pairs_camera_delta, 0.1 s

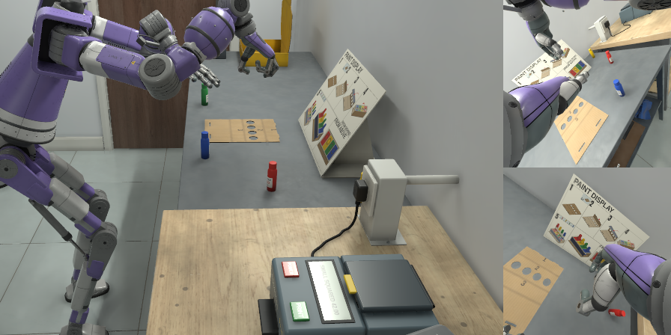R 12 -269 1516, -20 87 46, 98 15 15, 25, tips 16 19 106, 16 75 107, 6 43 74, -10 41 66. L -207 -249 1613, 4 91 41, -91 -13 39, 28, tips 56 -104 74, 26 -140 101, 5 -153 102, -17 -145 97. Base. Camera 1566, 3 -88 -47

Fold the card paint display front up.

R: position x=-1 y=+0 z=-1 rotation rx=+0.1 ry=+0.0 rz=-0.1 grip=-1 thumb thumb_x=+0 thumb_y=+0 thumb_z=+0 index index_x=+0 index_y=+0 index_z=-1 middle middle_x=+0 middle_y=+0 middle_z=+0 ring ring_x=+0 ring_y=+0 ring_z=+0 | L: position x=+0 y=+0 z=+0 rotation rx=+0.1 ry=+0.0 rz=+0.0 thumb thumb_x=+0 thumb_y=+0 thumb_z=+0 index index_x=+1 index_y=-2 index_z=-4 middle middle_x=+0 middle_y=+0 middle_z=+0 | base forward=+5 left=+24 turn_left=+1.8
